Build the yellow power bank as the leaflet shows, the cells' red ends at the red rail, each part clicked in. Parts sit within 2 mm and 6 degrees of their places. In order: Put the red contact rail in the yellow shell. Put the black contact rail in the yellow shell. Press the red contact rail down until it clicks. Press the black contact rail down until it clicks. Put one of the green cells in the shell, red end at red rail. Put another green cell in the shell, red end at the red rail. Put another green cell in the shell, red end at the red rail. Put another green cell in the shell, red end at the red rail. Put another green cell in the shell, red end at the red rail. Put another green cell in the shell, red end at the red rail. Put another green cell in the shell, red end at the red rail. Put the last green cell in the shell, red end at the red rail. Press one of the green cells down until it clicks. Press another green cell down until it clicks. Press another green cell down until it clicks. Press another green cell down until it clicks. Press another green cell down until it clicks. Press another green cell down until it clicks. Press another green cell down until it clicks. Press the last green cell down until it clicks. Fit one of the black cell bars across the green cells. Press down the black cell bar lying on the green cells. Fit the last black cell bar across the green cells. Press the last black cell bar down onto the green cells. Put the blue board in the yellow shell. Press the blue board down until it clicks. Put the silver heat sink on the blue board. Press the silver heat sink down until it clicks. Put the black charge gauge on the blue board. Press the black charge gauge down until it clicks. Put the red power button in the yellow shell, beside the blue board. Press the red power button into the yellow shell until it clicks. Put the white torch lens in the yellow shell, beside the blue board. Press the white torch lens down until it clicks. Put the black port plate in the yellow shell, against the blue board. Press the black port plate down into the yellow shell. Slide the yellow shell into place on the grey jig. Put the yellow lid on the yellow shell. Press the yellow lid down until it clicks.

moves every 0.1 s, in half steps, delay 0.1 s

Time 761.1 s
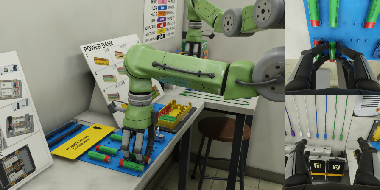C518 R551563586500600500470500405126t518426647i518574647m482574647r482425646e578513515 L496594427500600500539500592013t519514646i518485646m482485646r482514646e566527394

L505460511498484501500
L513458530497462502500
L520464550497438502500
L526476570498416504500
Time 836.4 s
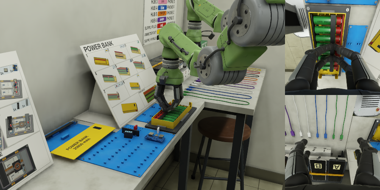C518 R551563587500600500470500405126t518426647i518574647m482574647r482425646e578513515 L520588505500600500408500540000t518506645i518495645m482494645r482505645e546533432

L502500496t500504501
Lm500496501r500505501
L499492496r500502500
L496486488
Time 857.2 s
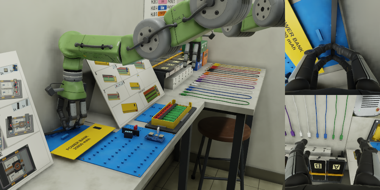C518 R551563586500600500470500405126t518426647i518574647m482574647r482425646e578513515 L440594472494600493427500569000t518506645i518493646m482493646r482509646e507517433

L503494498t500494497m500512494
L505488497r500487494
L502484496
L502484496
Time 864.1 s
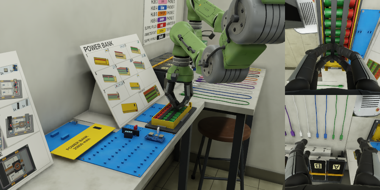C518 R551563586500600500470500405126t518426647i518574647m482574647r482425646e578513515 L530587511500600501408500539000t519507647i518493647m482493647r482508646e549533434

L486500466r500494497
L492500481t500495498r500495498
L498504489t500495498r500495498
L499508496
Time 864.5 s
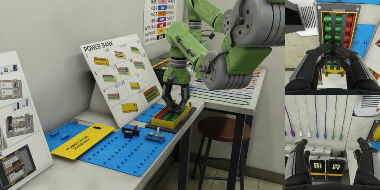C518 R551563586500600500470500405126t518426647i518574647m482574647r482425646e578513515 L526587502500600501408500539000t519506647i518494648m482494647r482507646e549535429

L502512499
L501518497i500507497
L501528497t500496498
L501536497i500506498m500505498
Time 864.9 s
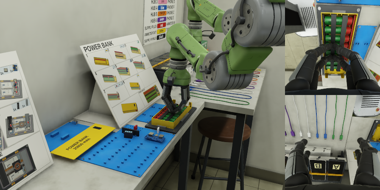C518 R551563586500600500470500405126t518426647i518574647m482574647r482425646e578513515 L526588502500600501408500539000t519506647i518494647m482494647r482507647e549535429

L501538497
Lt500488494i500517493m500516493r500484493
Lt500480489i500527485m500526485r500473485
Lt500477486i500532481m500530481r500469481
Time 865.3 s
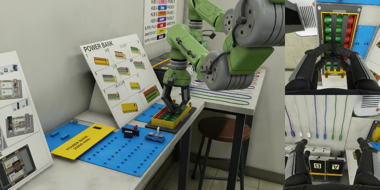C518 R551562585500600501470501405126t518426647i518574647m482574647r482425646e578513515 L527588502499600501408499539000t519506647i518494645m482495646r482506646e549535429

L499534496
L499528496t499477487i500532482
L501520494497500499500
L498502489497492499500
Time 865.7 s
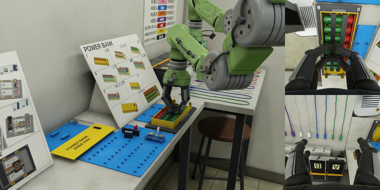C518 R551562586500600501470500405126t518426647i518574647m482574647r482425646e578513515 L526589502499600501408499539000t519505646i518495645m482495645r482505645e549535429

L491482480499482498500m500529482r500471482
L479468459502458499500t500484491i500522487m500521488r500479488
L469462437502432499500t500499497i500504496m500504497r500496497
L459476416500410500500t500509500i500491500m500491501r500509501
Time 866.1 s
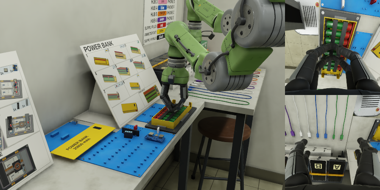C518 R551563587500600500470500405126t518426647i518574647m482574647r482425646e578513515 L524585499500600500403500524000t518505647i518496646m482495645r482505645e549535426

L453490406500394500500t500509500i500489501m500490501r500510501
L449504404499388498500
L450512406497388499500
L453516414497398499500
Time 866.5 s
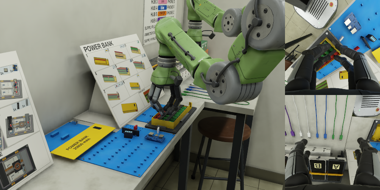C518 R551562586500600500470500405126t518426647i518574647m482574647r482425646e578513515 L514582480500600501412501453012t518515646i518487646m482486646r482514646e550539414

L461516425498414501500
L474512448498442501500
L486508469498466501500
hold
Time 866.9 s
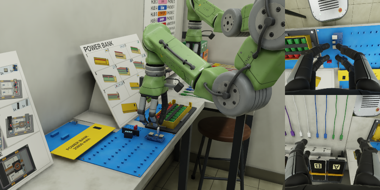C518 R551563586500600500470500405126t518426647i518574647m482574647r482425646e578513515 L506585466500600501453501412014t518515646i518485647m482485646r482516646e552541406

hold
L502500499500500500500
hold
hold
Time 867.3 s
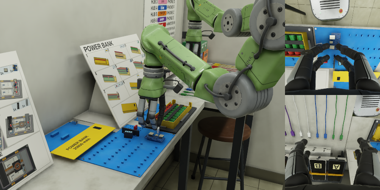C518 R551563586500600500470500405126t518426647i518574647m482574647r482425646e578513515 L505586463500600500462500408014t518515646i518485647m482485646r482516646e552541405

L508504494
L516512491
L519522489500502500500
L518528490
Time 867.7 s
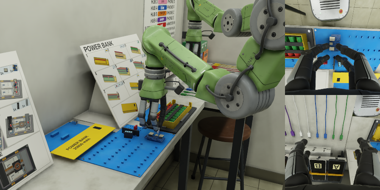C518 R551563586500600500470500405126t518426647i518574647m482574647r482425646e578513515 L506587463500600500462500408014t518515646i518485647m482485646r482516646e553542404

L512524492
L505514497
L502506499
hold
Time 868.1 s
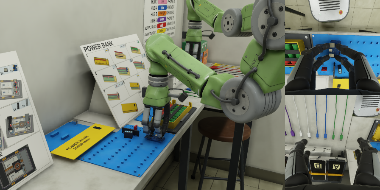C518 R551563586500600500470500405126t518426647i518574647m482574647r482425646e578513515 L509592462500600500461500408014t518515646i518485647m482485646r482516646e555543402

L501500497
Lt500498500i500503500m500502500r500498500
Lt500495500i500505500m500505500r500496500
Li500501500r500496500
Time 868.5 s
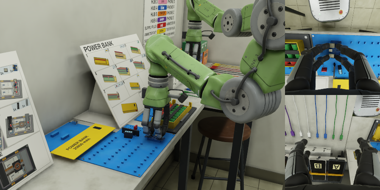C518 R551563586500600500470500405126t518426647i518574647m482574647r482425646e578513515 L509593462500600500461500408014t518515646i518485647m482485646r482515646e555543401

Lt500495500i500499500m500505500r500496500
Lt500501500m500505500r500495500
Lm500506500r500501500
Lt500498500i500503499m500503499r500498499
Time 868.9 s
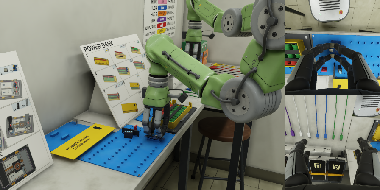C518 R551563586500600500470500405126t518426647i518574647m482574647r482425646e578513515 L509592462500600500461500408008t518510647i518486647m482489647r482511647e555543401

Lt500494498i500508497m500508496r500493497
Lt500491497i500512495m500511494r500488495
Lt500492497i500510496m500513494r500487495
Lt500494497i500507497m500515493r500487494
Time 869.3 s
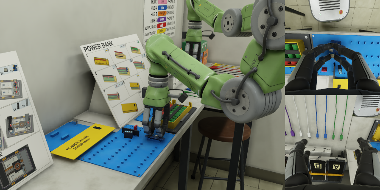C518 R551563586500600500470500405126t518426647i518574647m482574647r482425646e578513515 L509592462500600500461500408000t518507645i518493644m482489647r482511646e555543401

Lt500494497r500487494
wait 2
L501496497
L502488499
L505476507
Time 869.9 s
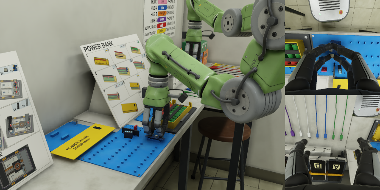C518 R551563586500600500470500405126t518426647i518574647m482574647r482425646e578513515 L509592462500600500461500408000t518506645i518494644m482488647r482511646e555543401

L510466518
L518464541
L528468568
L536478592
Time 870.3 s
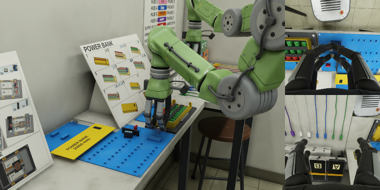C518 R551563586500600500470500405126t518426647i518574647m482574647r482425646e578513515 L510587464500600500461500408000t518506645i518494644m482488647r482511646e553542405

L544488606
L547496614
L547498618
L547500614
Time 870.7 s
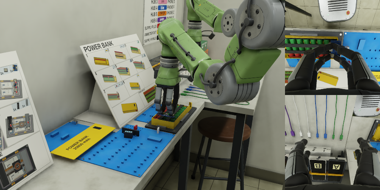C518 R551563586500600500470500405126t518426647i518574647m482574647r482425646e578513515 L519583488500600499461499408000t518506645i518494644m482488647r482511646e549539420

L546502612
L543504609
L543504604
L539504592
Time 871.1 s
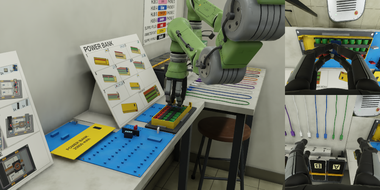C518 R551563586500600500470500405126t518426647i518574647m482574647r482425646e578513515 L528584513500600499461499408000t518506645i518494644m482488647r482511646e547533439

L531504576
L520502550
L513500525
L505500507
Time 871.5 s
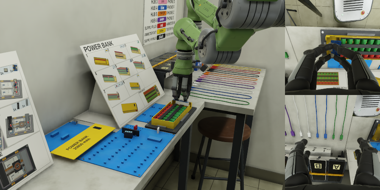C518 R551563587500600500470500405126t518426647i518574647m482574647r482425646e578513515 L535585530500600499461499408000t518506645i518494644m482488647r482511646e548524454

hold
hold
hold
hold
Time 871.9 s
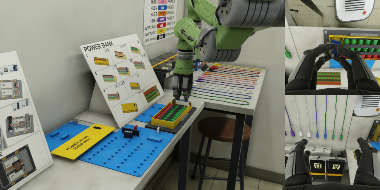C518 R551563586500600500470500405126t518426647i518574647m482574647r482425646e578513515 L536585531500600500461500408000t518506645i518494644m482488647r482511646e548523454

hold
hold
hold
hold
L501500497497500502500
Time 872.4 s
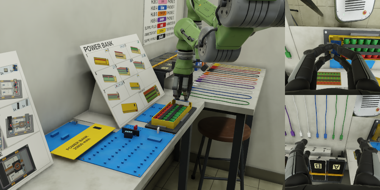C518 R551563586500600500470500405126t518426647i518574647m482574647r482425646e578513515 L536585531500600500461500408000t518506645i518494644m482488647r482511646e548523454

L499504496492498503500
L501508497
L501512497498500501500
L501518497
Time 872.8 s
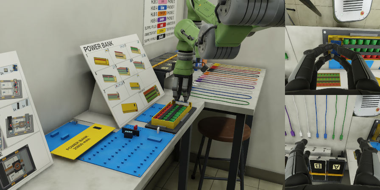C518 R551563586500600500470500405126t518426647i518574647m482574647r482425646e578513515 L535587531499600496462496408000t518506645i518494644m482488647r482511646e548522456

L502520496
L502518496
L501514497
L502508499
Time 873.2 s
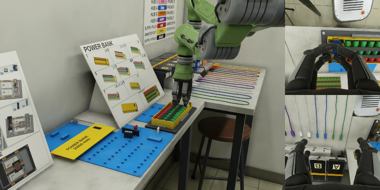C518 R551563586500600500470500405126t518426647i518574647m482574647r482425646e578513515 L535591530499600496461496408000t518506645i518494644m482488647r482511646e548522456

hold
hold
L499510496t500493497i500509496m500518492r500483493
L501518494t500486493i500519490m500528485r500474486
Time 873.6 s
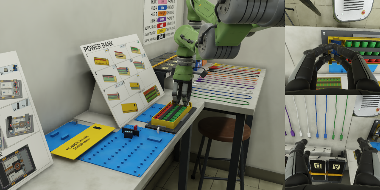C518 R551563586500600500470500405126t518426647i518574647m482574647r482425646e578513515 L535592531499600497461496408000t518506645i518494644m482489647r482511646e548521457

L501526494t500483490i500523486m500532480r500469481
L501536494t500482490
L502536492m500529483r500479487
Lm500528483
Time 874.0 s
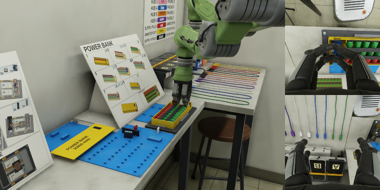C518 R551562586500600501470501405126t518426647i518574647m482574647r482425646e578513515 L535593531499600497461497408000t519507644i518497642m482492645r482502642e548520458

Li500520488
hold
L500532490
L500518490
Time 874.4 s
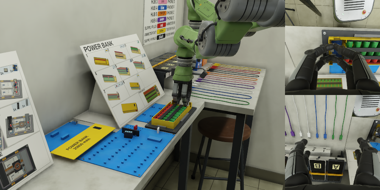C518 R551562586500600501470500405126t518426647i518574647m482574647r482425646e578513515 L535593531499600497461497408000t519507644i518497642m482492645r482502642e548520458

L502502492t500481491m500528484
L502500492t500487494i500514493m500521489r500486493
L500500493t500498499i500501500m500506497r500501500
L500494493t500510502i500487504m500491501r500514504
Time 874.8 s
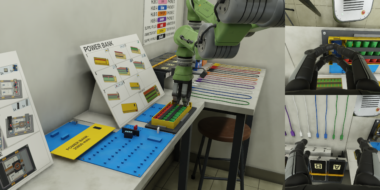C518 R551563587500600500470500405126t518426647i518574647m482574647r482425646e578513515 L535592531499600496461496408000t519507645i518497643m482492645r482502643e548521457

L498486494t500511502i500486503m500490501r500515503
L491474497503500501500m500490502
L482464502504500499500m500495501r500506501
L481472504503500498500
